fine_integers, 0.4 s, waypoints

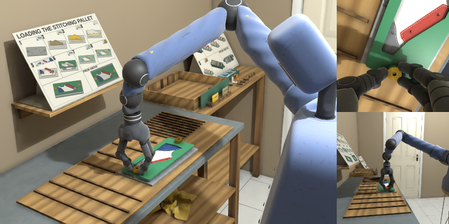R 700 -128 59, 0 1 -100, -95 -32 0, 18, tips 0 -20 177, 15 19 177, -15 20 177. Base. Camera -132 906 826, 51 -77 -39, -84 -54 -3
69957,-12803,5895,-25478,18324,72,1754,0,-2047,17673,1517,1921,17746,-1517,1992,17737,0,0,0

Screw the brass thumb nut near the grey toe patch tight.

69916,-12936,5886,-17168,26344,120,217,0,-1234,17379,1517,1418,17557,-1517,1487,17552,-1,2,-2
